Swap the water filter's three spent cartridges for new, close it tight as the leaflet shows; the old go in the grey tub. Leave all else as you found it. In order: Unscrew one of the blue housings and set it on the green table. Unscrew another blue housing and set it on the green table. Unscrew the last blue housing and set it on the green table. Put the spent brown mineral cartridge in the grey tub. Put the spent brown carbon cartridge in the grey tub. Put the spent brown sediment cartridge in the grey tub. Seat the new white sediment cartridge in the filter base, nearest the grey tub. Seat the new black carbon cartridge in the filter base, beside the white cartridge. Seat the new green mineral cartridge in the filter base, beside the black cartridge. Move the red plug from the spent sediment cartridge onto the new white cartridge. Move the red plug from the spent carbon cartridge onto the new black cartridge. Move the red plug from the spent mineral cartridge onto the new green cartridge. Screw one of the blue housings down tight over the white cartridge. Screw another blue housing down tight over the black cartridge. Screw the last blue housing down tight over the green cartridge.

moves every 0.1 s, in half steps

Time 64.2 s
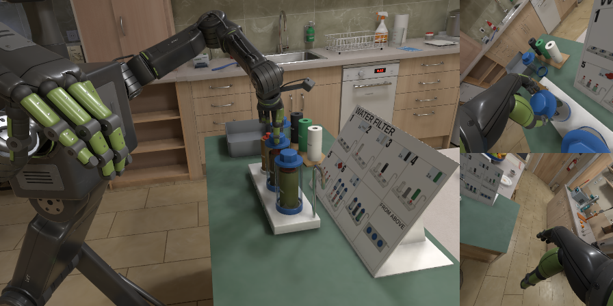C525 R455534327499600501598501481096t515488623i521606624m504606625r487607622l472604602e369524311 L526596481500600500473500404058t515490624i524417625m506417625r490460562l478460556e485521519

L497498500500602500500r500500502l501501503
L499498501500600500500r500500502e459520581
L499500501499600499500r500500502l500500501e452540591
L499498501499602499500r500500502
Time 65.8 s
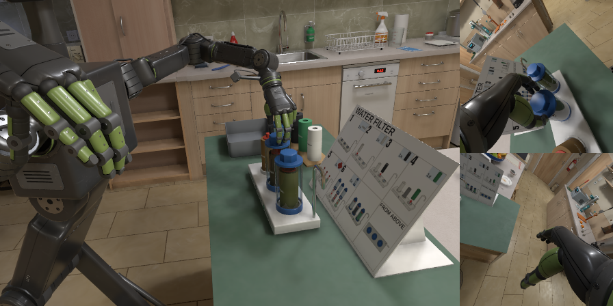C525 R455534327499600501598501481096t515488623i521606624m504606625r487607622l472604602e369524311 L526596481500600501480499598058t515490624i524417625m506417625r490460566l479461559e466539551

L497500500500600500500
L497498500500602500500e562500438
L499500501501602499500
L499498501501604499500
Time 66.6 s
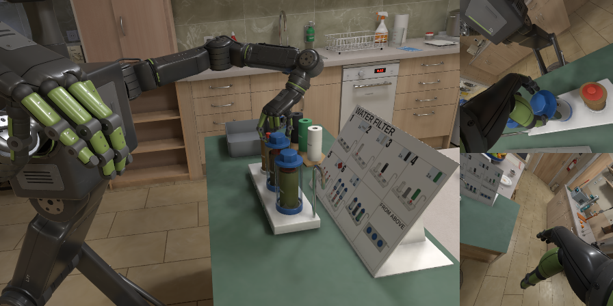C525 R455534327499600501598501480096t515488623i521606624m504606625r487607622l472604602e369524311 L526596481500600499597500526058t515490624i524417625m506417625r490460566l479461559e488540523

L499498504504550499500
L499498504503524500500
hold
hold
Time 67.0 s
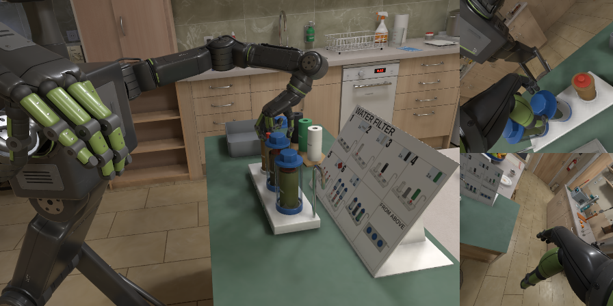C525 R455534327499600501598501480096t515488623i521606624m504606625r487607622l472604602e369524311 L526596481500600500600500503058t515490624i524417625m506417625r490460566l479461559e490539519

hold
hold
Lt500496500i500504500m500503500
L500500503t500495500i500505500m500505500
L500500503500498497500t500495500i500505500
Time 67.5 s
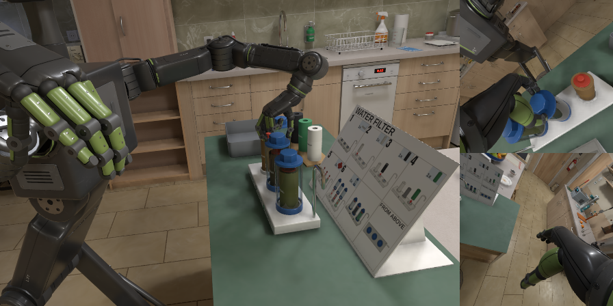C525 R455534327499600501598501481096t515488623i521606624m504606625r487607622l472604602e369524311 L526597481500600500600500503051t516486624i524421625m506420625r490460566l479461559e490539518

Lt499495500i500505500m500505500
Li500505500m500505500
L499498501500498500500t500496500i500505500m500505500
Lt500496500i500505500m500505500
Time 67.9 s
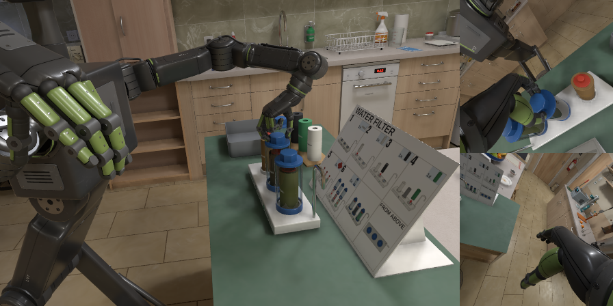C525 R455534327499600501598501481096t515488623i521606624m504606625r487607622l472604602e369524311 L526597481501600500600499505043t515483624i524426625m506425625r490460566l479461559e490539519

L499498501500494500500t501500500i499501500m501500500
L499498501499476501500t500494499i499503499m500503499r500500499l500500499
L499498501499452501500t501487498i499506499m500506498r500500497l501500497e490502524
L499498501500428500500t502482497i499508499m500508498
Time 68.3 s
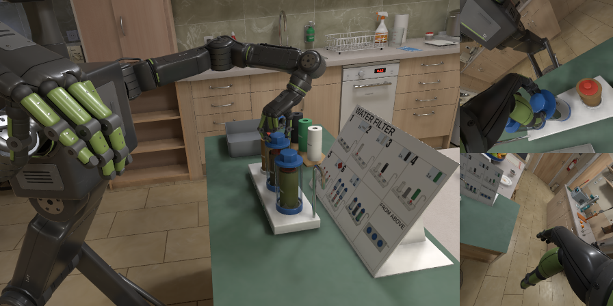C525 R455534327499600501598501481096t515488623i521606624m504606625r487607622l472604602e369524311 L526597481500600501595499530040t515481624i524426625m506425625r490460564l479461558e489540522

L499496501499408499500t502484497i499508499m500508498r500500497e463496565
L499496501497400500500t502483497i499510498m500510498r500500497l501500497
L499496501497398500500
L499496501497398500500r500500497e441498577
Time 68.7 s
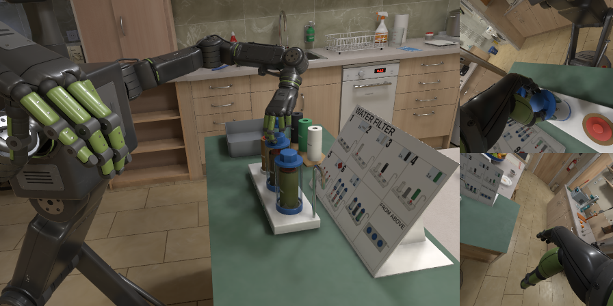C525 R455534327499600501598501481096t515488623i521606624m504606625r487607622l472604602e369524311 L526597481500600501549499587039t515481624i525427625m507426625r490460561l479461555e480540537

L499496501497398500500r500499497l500500498
L499496501500398500500
L499496501500400500500e441492551
L500496500499410499500r500499498l500499499e449478537
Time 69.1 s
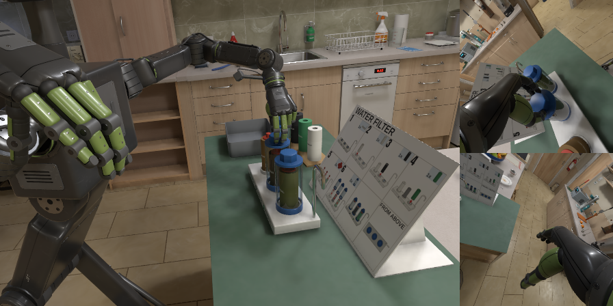C525 R455534327499600501598501480096t515488623i521606624m504606625r487607622l472604602e369524311 L526597481499600502484498599039t515481624i525427625m507426625r490460558l479461553e467539550

L499496501499418499500
L499496501497424500500
L499498501497428500500r499499499l500499499
L499498501500430500500e493500504
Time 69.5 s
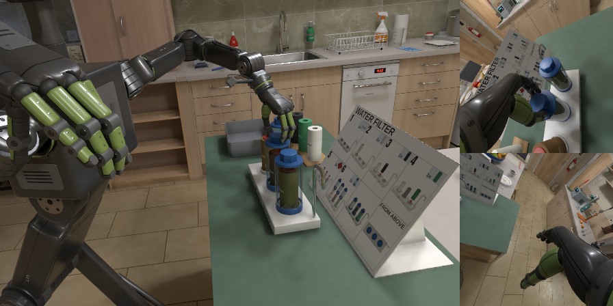C525 R455534327499600501598501481096t515488623i521606624m504606625r487607622l472604602e369524311 L526597481499600501428499569039t515481624i525427625m507426626r490458557l479459552e460535554

L499498501500428500500e503520503
L500498503499422501500t503483497m499510497r500498499l500499499
L500498503499416501500
L499498501500410500500
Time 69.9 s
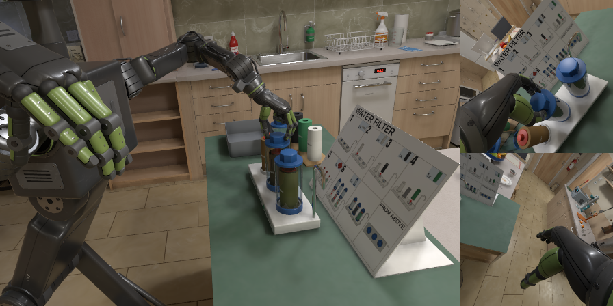C525 R455534327499600501598501480096t515488623i521606624m504606625r487607622l472604602e369524311 L526596481499600500401499516039t516481624i525427625m506426625r490457556l478458551e463537552

L499498501500402500500
L500498503499398501500
L500498503499396501500e566476422
L499498504501396501500
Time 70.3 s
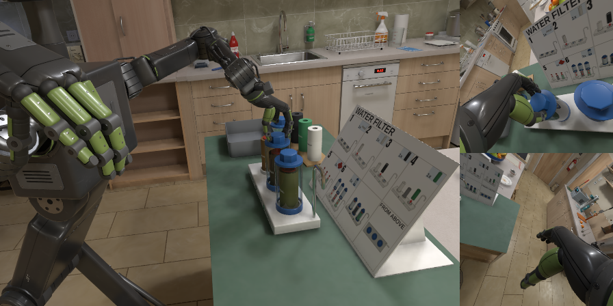C525 R455534327499600501598501481096t515488623i521606624m504606625r487607622l472604602e369524311 L526596481499600499418499443039t516481625i524427625m506427625r490457556l478458551e476533539

L499498504501398501500
L497500503500398503500t500482496m500508497e545486423
L497500503500398503500e535468422
L497500503500398500500e525466429
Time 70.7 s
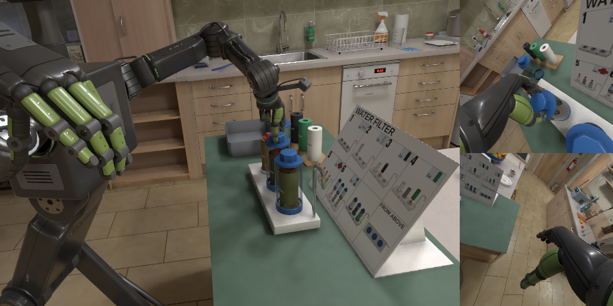C525 R455534327499600501598501480096t515488623i521606624m504606625r487607622l472604602e369524311 L526596481499600499481499402039t515481624i524427625m506427625r490457556l478458551e486529523

L497498503500400500500e518470436
L497498503500418500500e513484453
L497498503500440500500
L497498503499468501500
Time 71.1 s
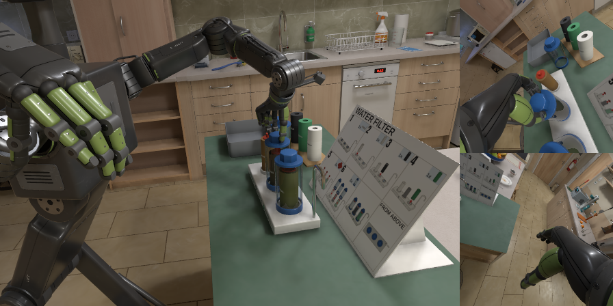C525 R455534327499600501598501481096t515488623i521606624m504606625r487607622l472604602e369524311 L526596481500600499536499407039t515481624i524427625m506426625r490457556l478458551e489525513

L497498503499490501500
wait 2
Lt501490498i499505499m500505499
Lt500499500i500501500m500501500
Lt500502500i500498500m500498500
L497498503500506500500t500504500i500496500m500496500
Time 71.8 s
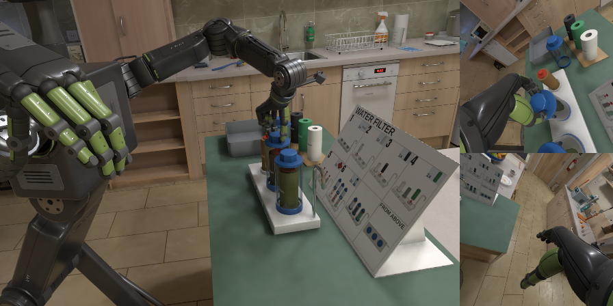C525 R455534327499600501598501480096t515488623i521606624m504606625r487607622l472604602e369524311 L526596481500600499537499407042t515483624i525427625m506426625r490457556l478458551e489526513

L497500503501526499500t500508500i500490500m500491500r500501502l500501501
L497500503501548499500t500508500i499491500r500502504l500502504
L497498503501574499500t500504500r500504505l500501503e485480524
L499498501501594499500r500502506l501501505
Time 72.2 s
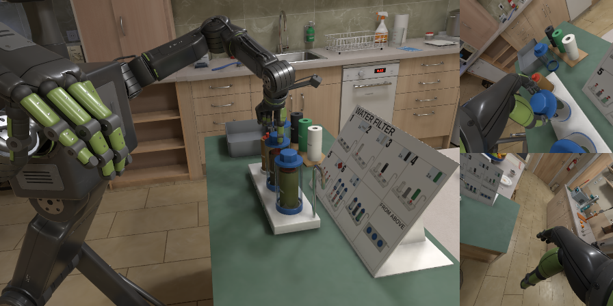C525 R455534327499600501598501481096t515488623i521606624m504606625r487607622l472604602e369524311 L526596481500600500503500400059t515491624i524417625m506417625r490459559l478460554e488524516

L499498501501604499500r500500504
L497498503500606500500r500499503e462490567
L497498503499606499500r500500502l500500502
L497498500499606499500r500500502e449530591
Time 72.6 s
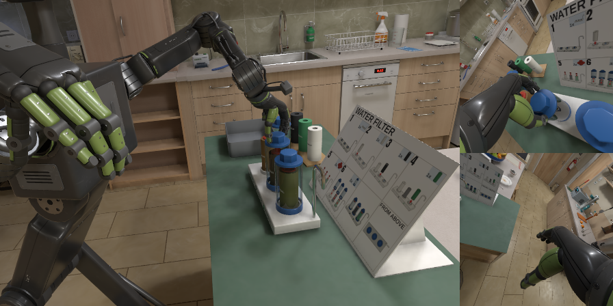C525 R455534327499600501598501481096t515488623i521606624m504606625r487607622l472604602e369524311 L526596481500600500430500428059t515490624i524417625m506417625r490459564l479460557e480522530

L497498500501606499500r500500502l500500502
L499498504500604497500
L499498504499600499500e434536575
L499498501499594499500l501501501
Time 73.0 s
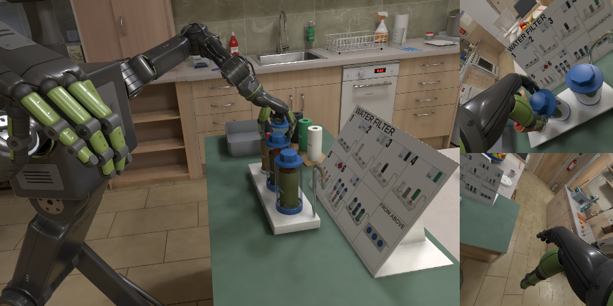C525 R455534327499600501598501481096t515488623i521606624m504606625r487607622l472604602e369524311 L526596481500600500400500490059t515490624i524417625m506417625r490459566l478460559e466530548

L500498500499584499500
L500498503500576500500
L500498503500572500500e482506513
L501498501497570500500e492514509
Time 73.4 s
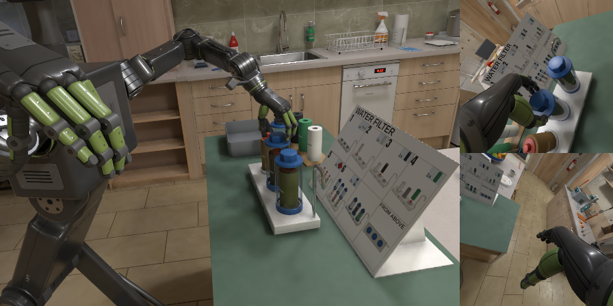C525 R455534327499600501598501480096t515488623i521606624m504606625r487607622l472604602e369524311 L525596481500600501418499557059t515490624i524416625m506417625r490459566l479461560e460534554

L501496501499568499500e501526504
L500498503500570500500
L500500503500576500500
L499498501500582497500
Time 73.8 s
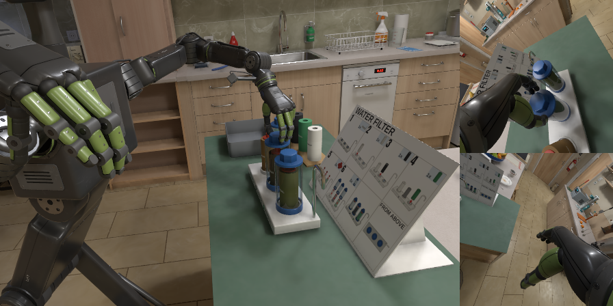C525 R455534328499600501598501481096t515488623i521606624m504606625r487607622l472604602e369524311 L526596481499600500458500591059t515490624i524416625m506417625r490459566l479461560e462539553

L497498500500588497500
L500500500501596499500
L500500500501602499500e568502438
L497500500500606500500
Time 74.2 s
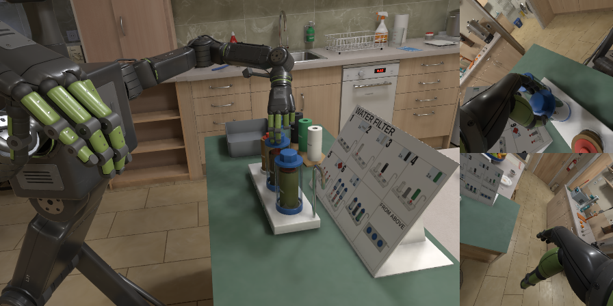C525 R455534327499600501598501480096t515488623i521606624m504606625r487607622l472604602e369524311 L526596481500600500528500596059t515490624i524416625m506417625r490459566l479461560e474540544

L497498500501608499500e565496421
L499500501503608500500
L499498501503600500500
L497498503503578500500
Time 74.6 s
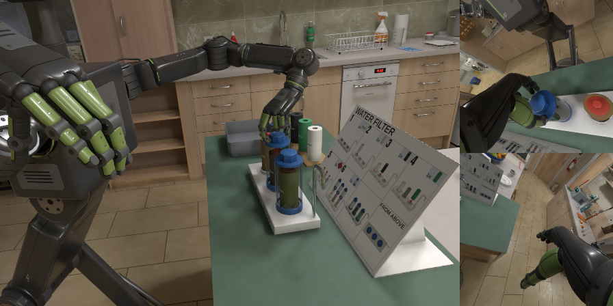C525 R455534327499600501598501480096t515488623i521606624m504606625r487607622l472604602e369524311 L526596481499600499588501547059t515490624i524416625m506417625r490459566l479461560e486541527

L499498504503552497500e517490463
L499498504503526497500
hold
hold
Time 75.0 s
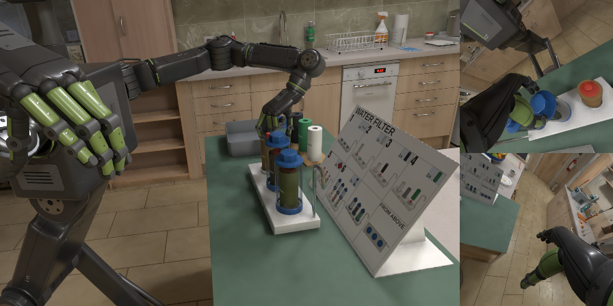C525 R455534327499600501598501481096t515488623i521606624m504606625r487607622l472604602e369524311 L526596481500600500597500525059t515490624i524416625m506417625r490459566l479461560e489540522

hold
hold
L499500501t500497500i500502500m500502500
Lt500495500i500505500m500505500
Lt500495500i500505500
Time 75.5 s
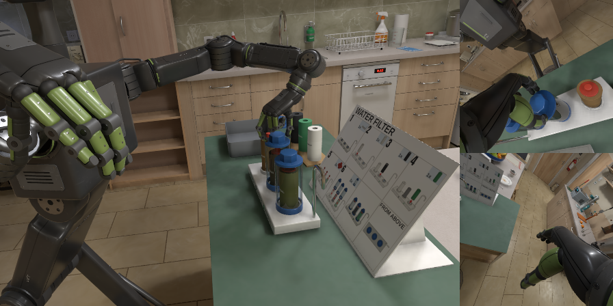C525 R455534327499600501598501480096t515488623i521606624m504606625r487607622l472604602e369524311 L526596481500600500597500525056t515489624i524417625m506418625r490459566l479461560e489540522

L499498501500498500500t500495500i500505500m500505500
Lt500496500i500505500m500505500
Lt500496500i500505500m500505500
L499498501500498500500t500496500i500505500m500505500
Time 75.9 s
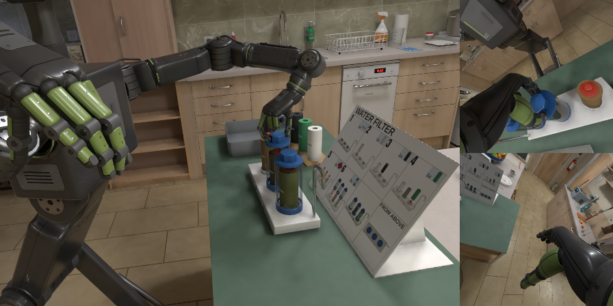C525 R455534327499600501598501480096t515488623i521606624m504606625r487607622l472604602e369524311 L526596481500600500597500526044t515483624i524425625m506425625r490459566l479461560e489540522

L497498500500494500500t500501500i500505500m500500501
L499498501499476501500t500499500i500501500m500501500
L499498501497452500500t501488498i499504499m500505498r500500499l500499499
L499498501499426499500t502476495i499509498m500511496r500500497l500500497
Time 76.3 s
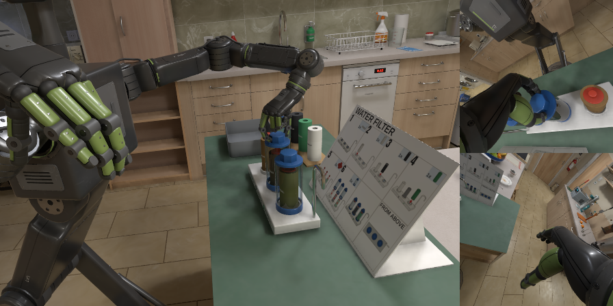C525 R455534327499600501598501481096t515488623i521606624m504606625r487607622l472604602e369524311 L526596481500600500590500544042t515483624i524427625m506426625r490459566l479461560e487541526

L499498501500404500500t503471492i498514496m499514495e454498572
L499498501499396501500r500500497l501500497
L499496501497394500500t503472493i498515497m499515496r500500497l501499497e435496579
L499496501499394499500
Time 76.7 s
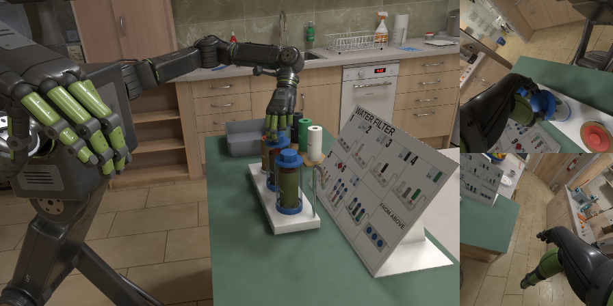C525 R455534327499600501598501481096t515488623i521606624m504606625r487607622l472604602e369524311 L526596481499600501545500589039t515481624i524427625m506426625r490459563l479461556e476540542

L499496501499396499500r500500497l500500498
L499496501497404500500t503472492r500500497l500500498e439488550
L499498501497412500500
L499498501499420499500i498516496r500499497l500499498
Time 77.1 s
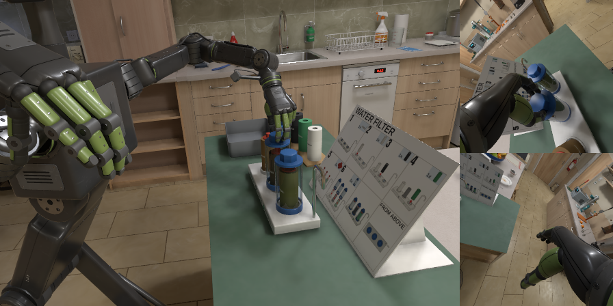C525 R455534327499600501598501480096t515488623i521606624m504606625r487607622l472604602e369524311 L526596481499600500464500593039t515481624i524427625m506427625r490460559l479460553e463538552

L499498501500426500500e475482514
L499498501499428501500
L497498500500428500500e496506504
L499498501500426500500t502472492r499499499l500499499e507520499
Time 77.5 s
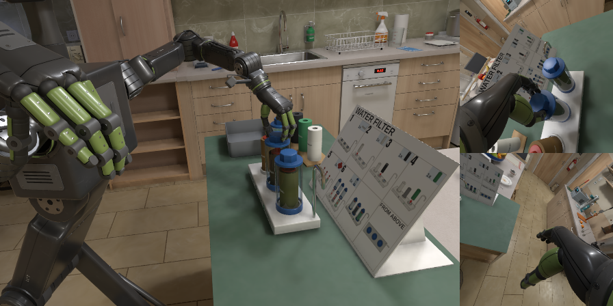C525 R455534327499600501598501480096t515488623i521606624m504606625r487607622l472604602e369524311 L526596480500600500425500566039t515480624i524427625m506426625r490459557l479459552e460537555

L497498503499424501500e516516493
L497498503500416500500
L499500501501406501500
L497500503500400503500
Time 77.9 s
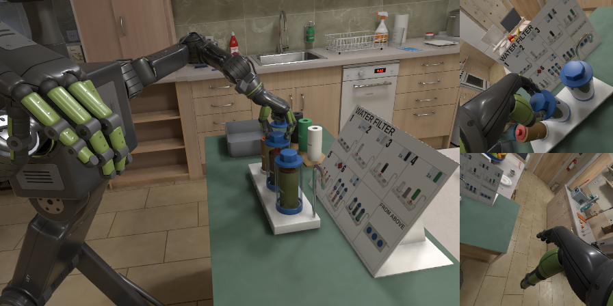C525 R455534327499600501598501480096t515488623i521606624m504606625r487607622l472604602e369524311 L526596480500600500401500511038t514480624i524427625m506426626r490458556l478458551e467537550

L499500504499396501500e568474429
L499500504500392500500
L497500506501392501500
L496500504500394503500e553484418
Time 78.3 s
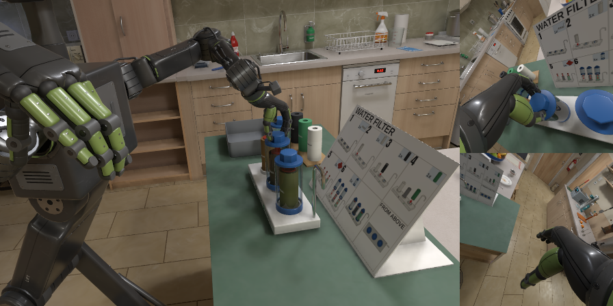C525 R455534327499600501598501480096t515488623i521606624m504606625r487607622l472604602e369524311 L526596480501600500429500429039t515481624i524427625m506427625r490458556l478458551e481534534

L496500504500394503500e541462416
L496500504500394503500e529452416
L496500504499394501500e522464426
L496500501499406501500e515476442
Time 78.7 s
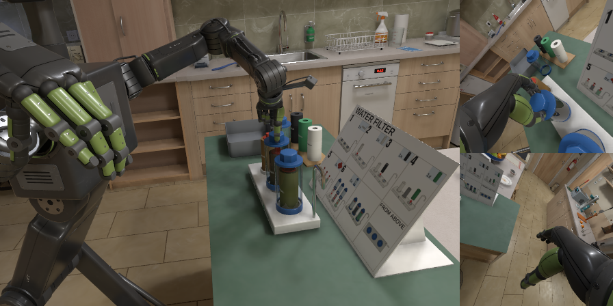C525 R455534327499600501598501481096t515488623i521606624m504606625r487607622l472604602e369524311 L526595481500600500502500400039t514481624i524428625m506427625r490458556l478458551e488525517

L499500501499428501500
L500498503500456500500e506500480
L500496503500482500500
L499494501
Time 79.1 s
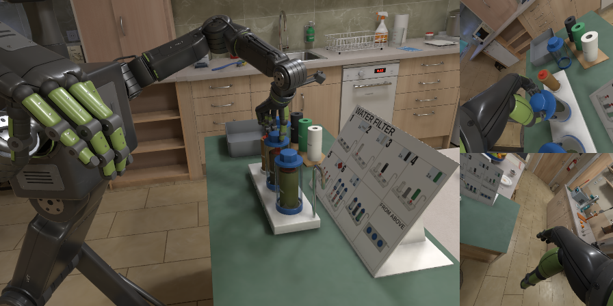C525 R455534327499600501598501481096t515488623i521606624m504606625r487607622l472604602e369524311 L526595481500600501538501407039t514481624i523428625m506427625r490458556l478458551e489524511

L497490503
hold
L499494501
hold
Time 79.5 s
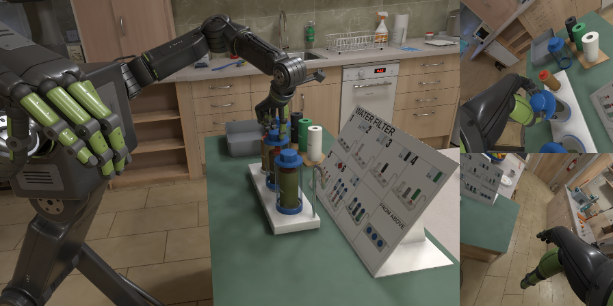C525 R455534327499600501598501480096t515488623i521606624m504606625r487607622l472604602e369524311 L526594481500600501538501407039t514481624i523428625m505427625r490458556l478458551e489524511

hold
hold
L497484503499502499500
L497470503499508499500e490472499
L497460503500536500500e482454501
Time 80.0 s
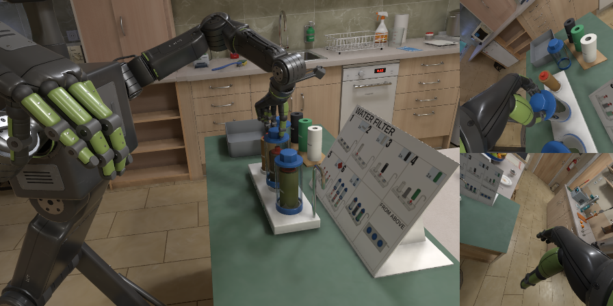C525 R455534327499600501598501480096t515488623i521606624m504606625r487607622l472604602e369524311 L526591481500600500535500406039t514481624i523428625m505427625r490458556l478458551e488521511

L499454501500568500500e473454518
L497450503500588500500e468462538
L497450503500594500500e461468551
L497452503501596499500e459484564
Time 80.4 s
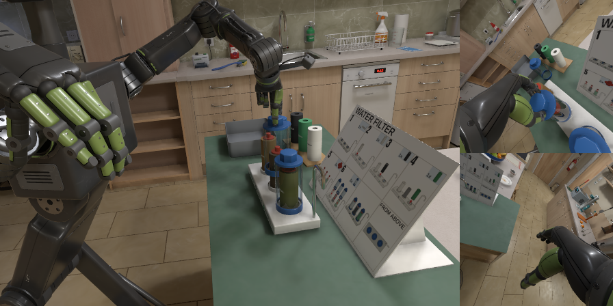C525 R455534327499600501598501481096t515488623i521606624m504606625r487607622l472604602e369524311 L526583481500600500484500401039t514481624i523428625m505427625r490458556l478458551e481512519

L497452503501596499500
L499450504500596500500
L499450501500596500500
L496452501499596499500e444522579
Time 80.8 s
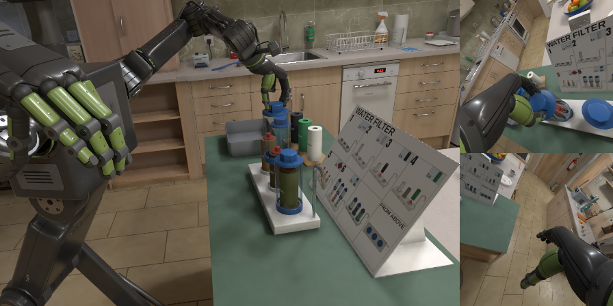C525 R455534327499600501598501481096t515488623i521606624m504606625r487607622l472604602e369524311 L526571481500600500417500445039t514481624i523428625m505427625r490458556l478458551e471514536

L497452503499596499500e444528574
L497450503501596499500e451536564
L497450503501596499500e461538548
L493450499500596500500e470532535
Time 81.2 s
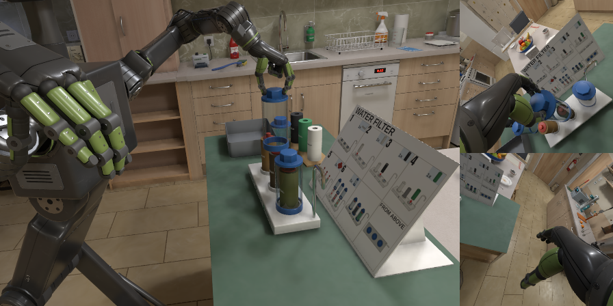C525 R455534327499600501598501480096t515488623i521606624m504606625r487607622l472604602e369524311 L526561481500600501401499514039t514481624i523428625m505427625r490458556l478458551e460521549

L482452496499592499500e482528524
L446466483499566499500e480518520
L408482471500538500500e476510518
L385492462e475506517
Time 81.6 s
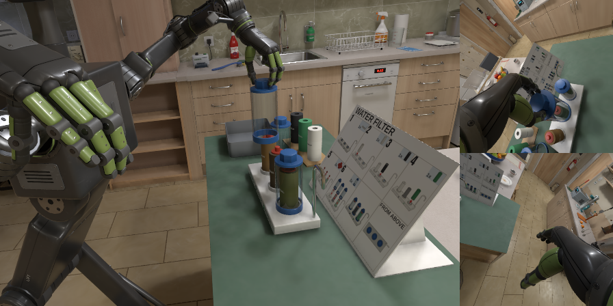C525 R455534328499600501598501481096t515488623i521606624m504606625r487607622l472604602e369524311 L518554478500600500419500558039t514481624i523428625m505427625r490458556l478458551e455525554

L385506462e477504514
L409544469e483512514
L439582482500500503500e490526513
L472608492e496534513
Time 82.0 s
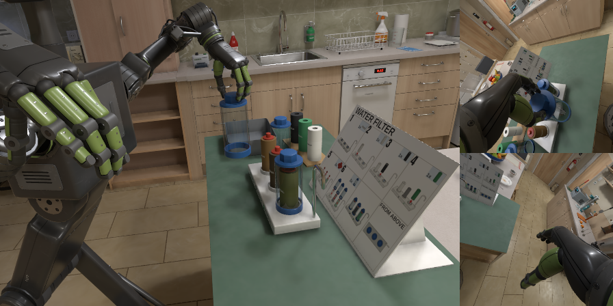C525 R454534327499600501598501480096t515488623i521606624m504606625r487607622l472604602e369524311 L495563470500600500421500562039t514481624i523428625m505427625r490458556l478458551e451528557

L493618499
L500622500
L500618500
L500604500
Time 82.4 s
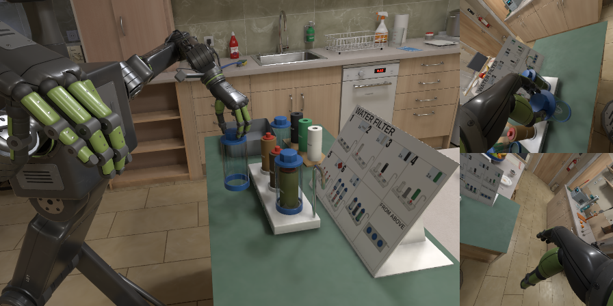C525 R455534327499600501598501480096t515488623i521606624m504606625r487607622l472604602e369524311 L494586470499600500422499562039t514481624i523428625m505427625r490458556l478458551e453537559

L500586503
L500558503
L500534500
L500522500
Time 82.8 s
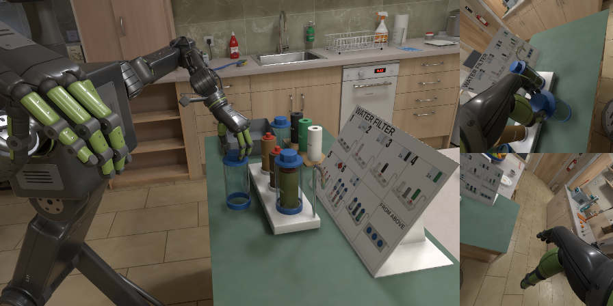C525 R455534327499600501598501481096t515488623i521606624m504606625r487607622l472604602e369524311 L494604470499600500422499562039t514481624i523428625m505427625r490458556l478458551e455541558

L499518501
hold
hold
hold
Lt501472493r500499500
